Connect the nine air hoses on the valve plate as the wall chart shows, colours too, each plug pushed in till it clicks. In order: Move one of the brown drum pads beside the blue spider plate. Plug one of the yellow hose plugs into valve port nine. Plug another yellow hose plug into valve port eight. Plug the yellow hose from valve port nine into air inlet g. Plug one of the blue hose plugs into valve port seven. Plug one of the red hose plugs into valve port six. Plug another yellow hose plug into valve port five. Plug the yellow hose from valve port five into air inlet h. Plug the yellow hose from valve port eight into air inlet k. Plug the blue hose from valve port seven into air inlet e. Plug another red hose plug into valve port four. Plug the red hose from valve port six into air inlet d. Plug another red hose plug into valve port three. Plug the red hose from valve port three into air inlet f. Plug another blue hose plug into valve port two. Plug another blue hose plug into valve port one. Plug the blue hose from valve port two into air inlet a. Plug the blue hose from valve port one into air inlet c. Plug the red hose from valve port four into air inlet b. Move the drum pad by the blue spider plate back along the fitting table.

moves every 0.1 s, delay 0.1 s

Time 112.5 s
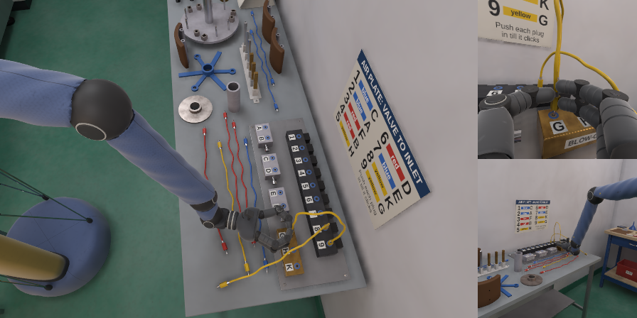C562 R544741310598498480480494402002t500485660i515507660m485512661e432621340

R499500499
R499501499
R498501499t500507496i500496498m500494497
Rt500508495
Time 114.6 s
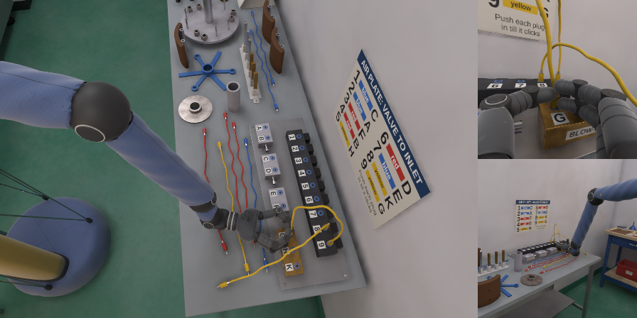C562 R543745310598501480481493402000t500486660i515504659m485511661e431623340

hold
R498501499500501498500
R499498500500501497500
R499497500500500497500
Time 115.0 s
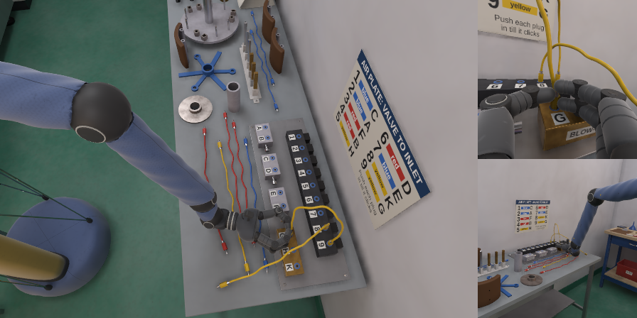C562 R543745310598499480480494402000t500486660i515504659m485511661e431624340

hold
R499498499t500514490i500494495m500489493
R498500499t500502496i500507499m500500497
Rt500493500i500515501m500509500
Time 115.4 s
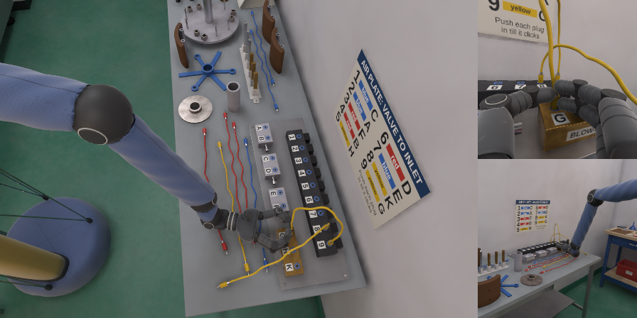C562 R543745310598498480480494402000t500485660i515505659m485511660e431625340

Rt500492500i500515501m500510500
Rt500491500i500512501m500509501
R498498500t500496499i500505500m500504500
R493498501t500500499i500501500m500501500
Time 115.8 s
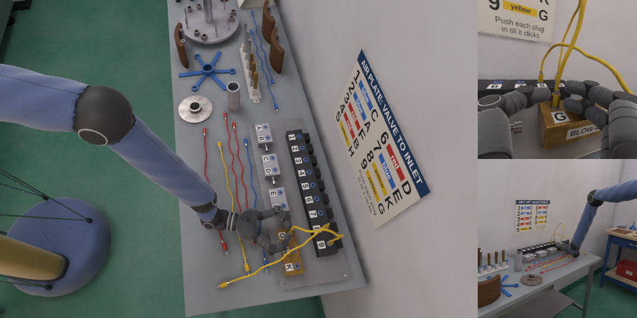C562 R543745310598498480480494402021t500477659i515521660m485521660e431625340

R487497502500500501500
R478495503500500503500
R470492504501500506500
R465486505502500510500
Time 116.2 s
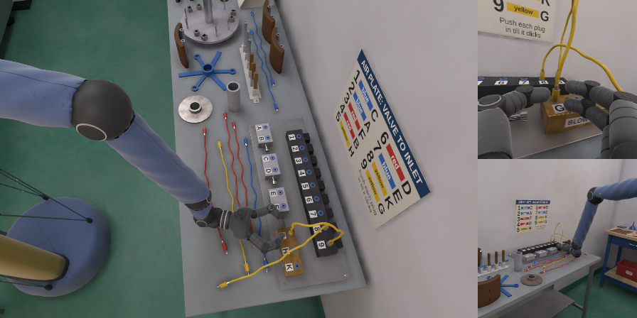C562 R536744312598502480480494402021t500478659i515521660m485521660e432621340

R465482506503500512500
R478487504502501508500
R492495501
R499499499500500501500
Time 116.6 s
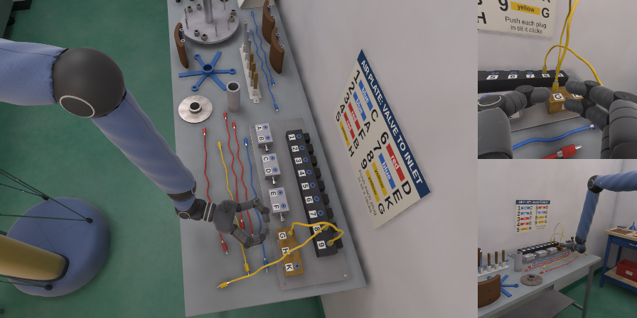C562 R524740314597515480481494402020t500478659i515521660m485521660e434603340

hold
hold
hold
hold
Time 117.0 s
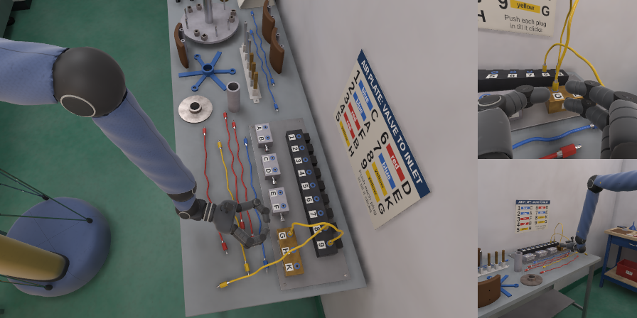C562 R525740314597516480481494402020t500478659i515521660m485521660e434602340

hold
R499498500
hold
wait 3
R498498499 B501500500
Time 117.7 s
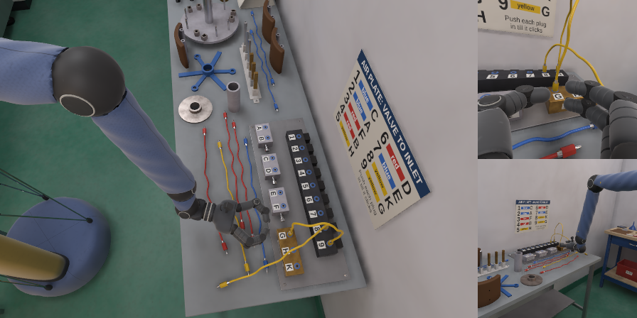C562 R525740314597516480481494402020t500478659i515521660m485521660e434602340

B502499499
R498498498 B503499499
R498499498 B504499499
R497499498 B505499499
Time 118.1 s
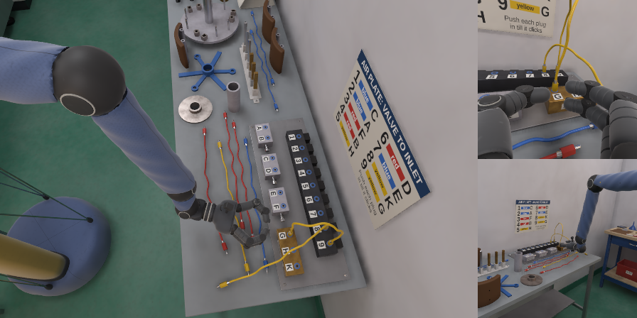C562 R525740314597516480481494402020t500478659i515521660m485521660e435602341

R496498497 B506499499
R496498496500499500500 B507498498
R496498495 B508498498
R497499495 B509498498
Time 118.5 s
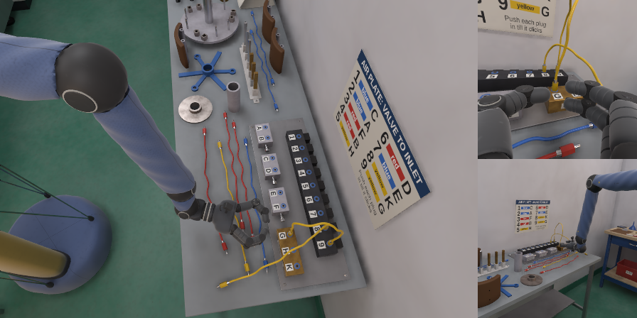C562 R524740314597516480481494402020t500478659i515521660m485521660e436602342

R496498495 B510497498
R496498495 B511497497
R496498494500499500500 B512497497
R495498494 B512497497
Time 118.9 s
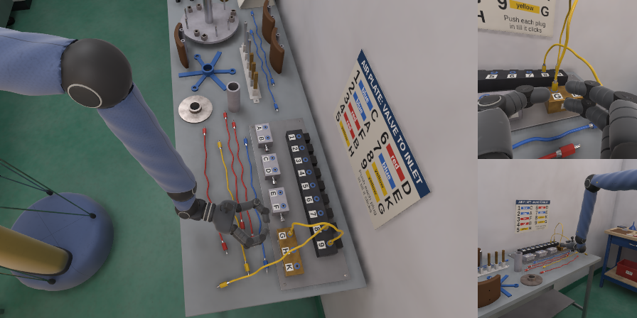C562 R525740314597516480481494402020t500478659i515521660m485521660e437601345

R495498493 B513497497
R495498493 B514497497
R494498493500499499500 B514496497
R494499493 B514496496
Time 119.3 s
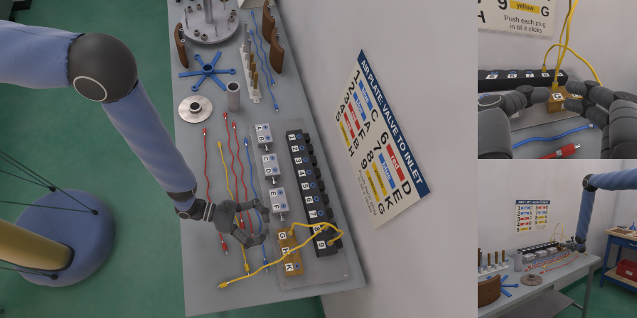C562 R525739314597515480481494402020t500478659i515521660m485521660e440602349

R495499492500499500500 B515496496
R494498492 B516496497
R494498492 B516496496
R494499492500499500500 B516496496
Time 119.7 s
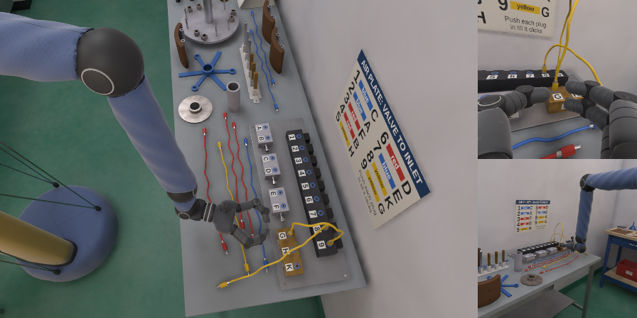C562 R525740314597515480481494402020t500478659i515521660m485521660e441602352

R494498492 B516496496
R494498492 B516496496
R494498491500499500500 B516496496
R494499491 B517496496
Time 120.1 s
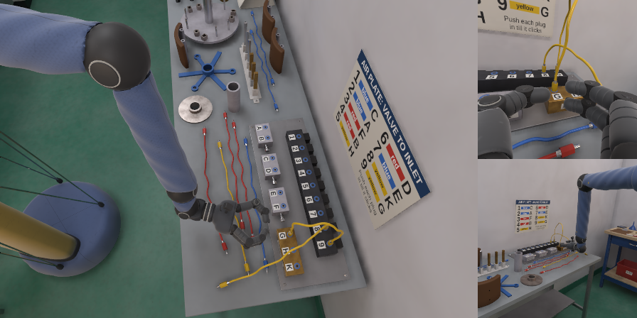C562 R525740314597516480481494402020t500478659i515521660m485521660e444602356

R494499492 B517496496
R494498493500499500500 B516496496
R494498492 B515496496
R494498491 B516496496
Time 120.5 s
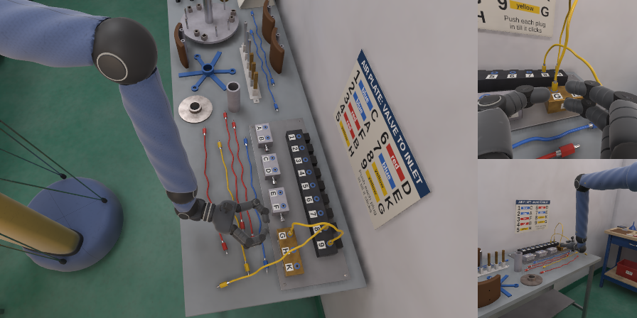C562 R525739314597516480481494402020t500478659i515521660m485521660e447603360

R494499492500499500500 B516496497
R495499493 B515496497
R495498493 B514496496
R495498493 B513497496
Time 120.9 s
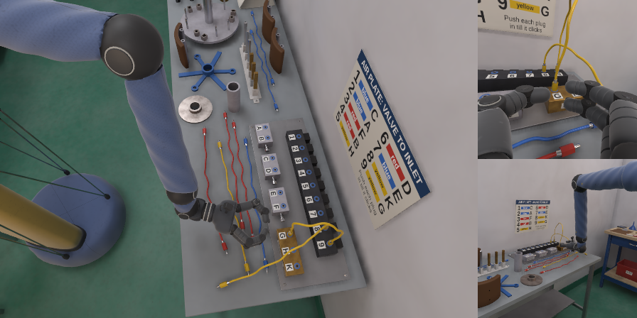C562 R525740314597516480481494402020t500478659i515521660m485521660e449604363

R495498493500499499500 B513497497
R495498494 B513497497
R496498495500499500500 B512497497
R495498495 B511497498
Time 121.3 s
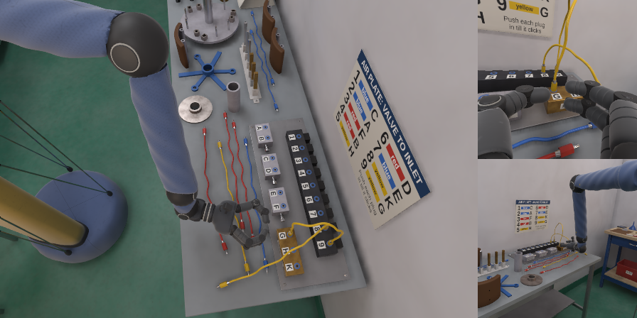C562 R524740313597515480481494402020t500478659i515521660m485521660e451605366

R495498494 B510497498
R496499495 B509498497
R497499495500499500500 B509498498
R496498496 B508498498
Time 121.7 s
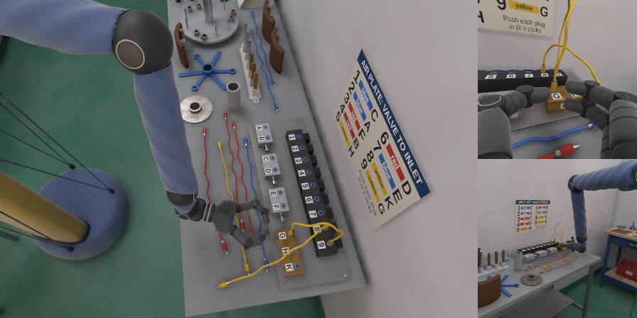C562 R524740313597516480480494402020t500478659i515521660m485521660e453605368

R497498497 B507498498
R497499497 B506498499
B504499499
R498498499 B503499499
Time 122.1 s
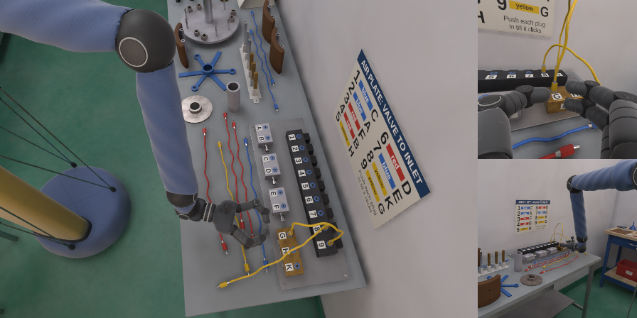C562 R525740313597516480481494402020t500478659i515521660m485521660e454606370

R497498498 B503499499
hold
hold
hold
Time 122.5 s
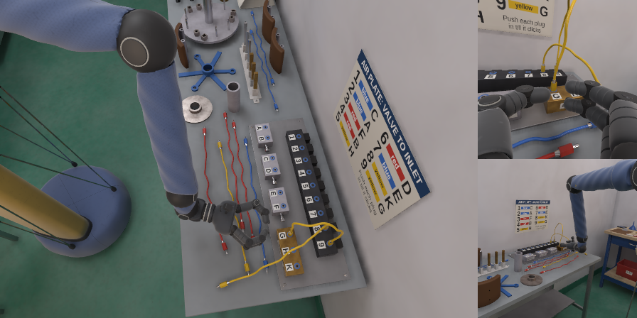C562 R525740313597516480480494402020t500478659i515521660m485521660e454606371

R498485507507506505500
R496472516515512510500
R495468522517515509500
R493476523516518507500
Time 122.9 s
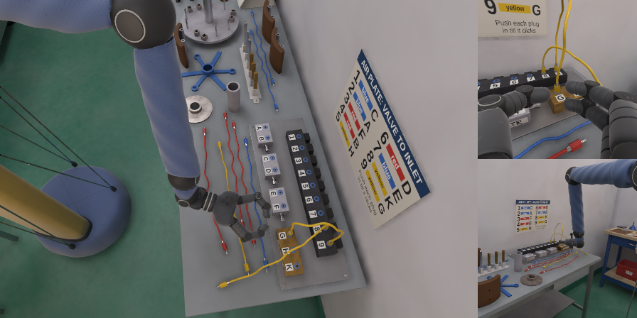C562 R524733317592527473470506405020t500478659i515521660m485521660e456593374

R493481522516520505500
R493484522516521504500e496469498
R493487522515521503500
R493487522515521502500
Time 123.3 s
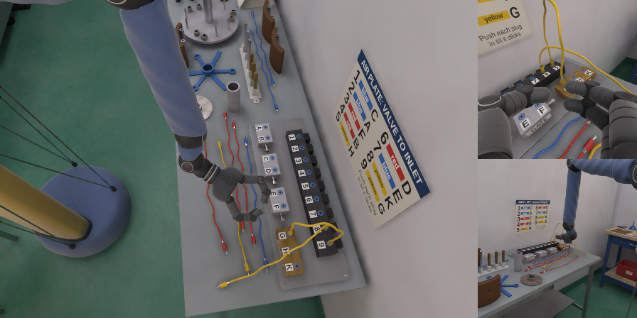C562 R520726327580542457444524421020t500478659i515521660m485521660e454573374

R493488523515521502500
R492488522514522502500
R492489522514522502500
R493489522514522501500
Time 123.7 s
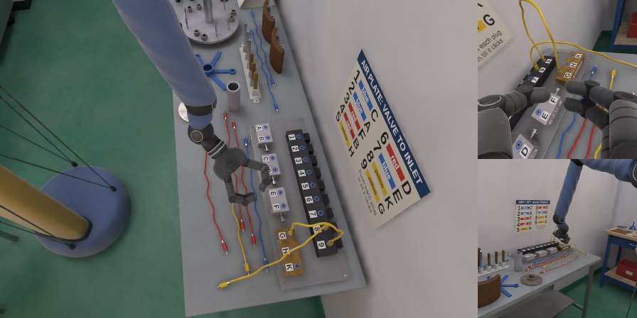C562 R517722337561557445421539453020t500478659i515521660m485521660e451561370

R495489522514521501500
R496490522514521501500
R497491522514521501500
R498490523515521501500
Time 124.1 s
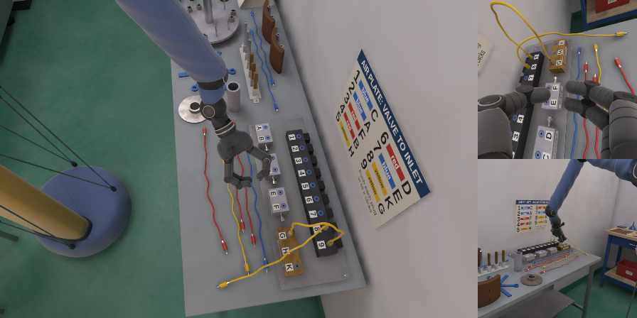C562 R515719347542570442411544488020t500478659i515521660m485521660e449556367

R499491523515521501500
R500491523515521501500
R501491522514521500500
R502492522514521500500e498505489
